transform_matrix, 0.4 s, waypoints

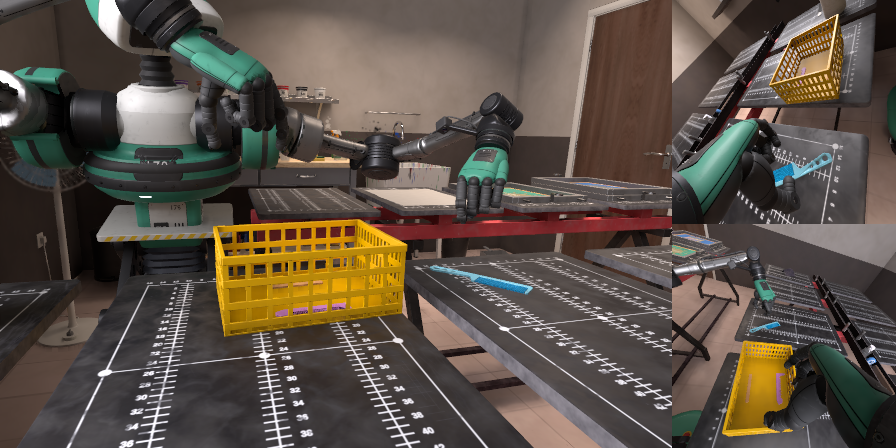R 466 158 232, -34 11 -93, 31 95 0, 48, tips 15 3 125, 15 90 125, 6 43 74, -10 40 66, -22 39 60. L 392 540 94, -2 -2 -100, -70 71 -1, 30, tips 16 -16 107, 16 -78 108, 6 -44 74, -10 -41 64, -22 -39 59. Camera 1020 130 242, -94 25 -21, 26 97 2
right matrix: -0.888 0.308 -0.343 0.466 0.287 0.951 0.111 0.158 0.360 0.001 -0.933 0.232; gripper: 0.048; thumb: 0.015 0.003 0.125; index: 0.015 0.090 0.125; middle: 0.006 0.043 0.074; ring: -0.010 0.040 0.066; little: -0.022 0.039 0.060
left matrix: -0.711 -0.703 -0.015 0.392 -0.703 0.711 -0.024 0.540 0.028 -0.006 -1.000 0.094; gripper: 0.030; thumb: 0.016 -0.016 0.107; index: 0.016 -0.078 0.108; middle: 0.006 -0.044 0.074; ring: -0.010 -0.041 0.064; little: -0.022 -0.039 0.059

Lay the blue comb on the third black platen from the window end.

right matrix: -0.893 0.300 -0.336 0.468 0.280 0.954 0.108 0.160 0.353 0.003 -0.936 0.231; thumb: 0.016 0.003 0.125; middle: 0.006 0.044 0.074; ring: -0.010 0.040 0.065; little: -0.021 0.039 0.059
left matrix: -0.711 -0.703 -0.018 0.392 -0.703 0.711 -0.025 0.540 0.030 -0.005 -1.000 0.096; thumb: 0.015 -0.016 0.107; ring: -0.010 -0.040 0.066; little: -0.021 -0.039 0.059
